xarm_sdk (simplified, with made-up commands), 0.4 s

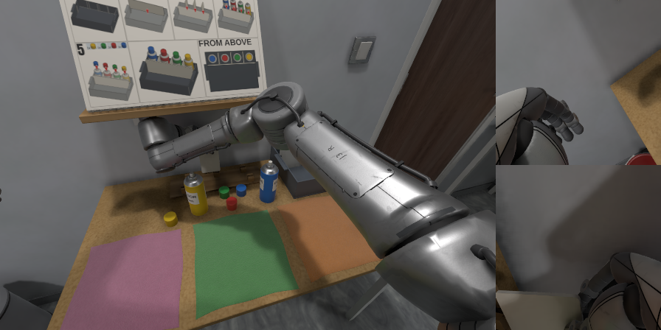R 766 -45 132, 1 -74 -67, 100 1 1, 0, tips 17 43 133, 26 57 136, 6 58 136, -11 52 131. L 488 398 248, -3 14 -99, -99 -15 1, 69, tips 12 -8 134, 25 -93 135, 6 -93 135, -11 -94 131. Base. Head -15 38. Camera 139 -20 544, 76 -21 -62, -26 -97 0
right.set_servo_cartesian([766.2, -45.5, 132.4, 179.4, 47.9, 90.3])
right.set_gripper_position(0)
right.move_thumb(17.3, 42.8, 133.4)
right.move_index(25.6, 57.1, 135.7)
right.move_middle(5.7, 58.4, 135.6)
right.move_ring(-11.2, 51.5, 131.1)
left.set_servo_cartesian([488.4, 397.8, 248.3, 179.6, 8.0, -81.6])
left.set_gripper_position(565)
left.move_thumb(11.6, -8.2, 134.0)
left.move_index(24.6, -93.1, 135.0)
left.move_middle(6.3, -93.5, 135.3)
left.move_ring(-11.2, -93.7, 131.1)
base.move(0.0, 0.0, 0.0)
head.move(-15.0, 38.0)

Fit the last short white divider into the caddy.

right.set_servo_cartesian([766.0, -106.3, 131.8, 179.8, 48.0, 90.4])
right.move_thumb(21.3, 74.8, 116.4)
right.move_index(19.6, 34.1, 123.7)
right.move_middle(5.8, 46.1, 129.3)
right.move_ring(-11.2, 51.4, 131.1)
left.set_servo_cartesian([488.4, 397.8, 248.5, 179.6, 8.0, -81.5])
left.set_gripper_position(567)
left.move_thumb(11.9, -7.7, 134.0)
left.move_index(24.6, -93.0, 135.0)
left.move_middle(6.3, -93.0, 135.4)
left.move_ring(-11.1, -93.6, 131.1)
base.move(-0.1, 0.1, 0.0)
